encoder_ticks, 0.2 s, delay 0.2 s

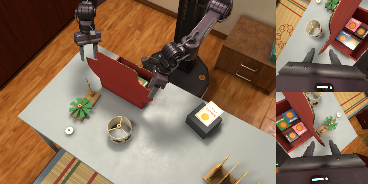R joints 17 0 10 83 -44 -73 -27, 606 -196 218, 40 19 -90, 83 -49 26, 50. L joints 15 -3 1 85 -28 -74 -33, 604 139 218, 40 -17 -90, -82 -51 -27, 50. Torso joints 927. Base. Camera 1103 429 1205, -41 -29 -87, -55 83 -2
2245,2045,2164,2990,1547,1212,1736,50,2219,2014,2054,3018,1728,1201,1676,50,927,0,0,2048

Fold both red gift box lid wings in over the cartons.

2242,2063,2136,2964,1575,1246,1733,10,2218,2027,2038,2992,1742,1236,1677,10,927,0,0,2048
